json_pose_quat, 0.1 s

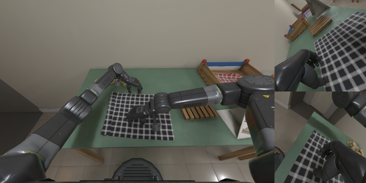R 321 4 80, -1 2 -100, 15 99 2, 41, tips 15 19 124, 21 75 125, 4 75 126, -13 75 122, -28 77 110. L 561 19 69, 0 -4 -100, -2 100 -4, 41, tips 15 -19 125, 21 -75 125, 4 -75 126, -13 -75 122, -28 -77 109. Base. Head 0 48. Camera 72 -1 623, 67 0 -74, 0 -100 0
{"right": {"position": [0.321, 0.004, 0.080], "rotation": [0.006, -0.077, -0.997, -0.010], "gripper": 0.041, "thumb": [0.015, 0.019, 0.124], "index": [0.021, 0.075, 0.125], "middle": [0.004, 0.075, 0.126], "ring": [-0.013, 0.075, 0.122], "little": [-0.028, 0.077, 0.110]}, "left": {"position": [0.561, 0.019, 0.069], "rotation": [0.001, -0.011, 1.000, -0.018], "gripper": 0.041, "thumb": [0.015, -0.019, 0.125], "index": [0.021, -0.075, 0.125], "middle": [0.004, -0.075, 0.126], "ring": [-0.013, -0.075, 0.122], "little": [-0.028, -0.077, 0.109]}, "base": [0.000, 0.000, 0.000], "head": [0.000, 0.837]}

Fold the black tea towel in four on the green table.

{"right": {"position": [0.307, 0.018, 0.050], "rotation": [0.001, -0.042, -0.999, -0.013], "index": [0.021, 0.074, 0.125]}, "left": {"position": [0.560, 0.007, 0.045], "rotation": [0.002, -0.002, 1.000, -0.011], "index": [0.021, -0.074, 0.125], "middle": [0.004, -0.074, 0.125]}, "head": [0.003, 0.835]}
